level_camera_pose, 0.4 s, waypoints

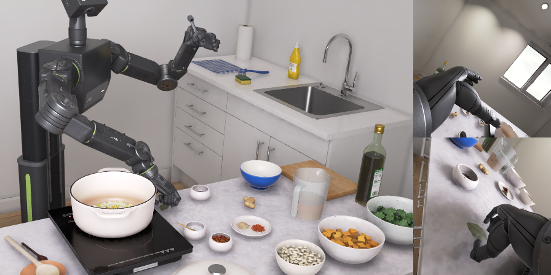R -81 876 1633, -1 100 -1, 98 0 -22, 25, tips 13 13 90, 13 66 91, 6 36 63, -8 34 55, -18 33 50. L 8 410 2035, -36 9 -93, -92 17 37, 81, tips 13 10 103, 18 -89 104, 3 -89 105, -11 -90 102, -24 -88 86. Camera 881, 2 36 93, 100 -7 0
R480719658499600499598500478025t500500500i500500500m500500500r500500500l500500500 L502602759464509407408517537081t500500500i500500500m500500500r500500500l500500500

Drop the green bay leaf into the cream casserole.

R480721658500600500598500478025l500500499
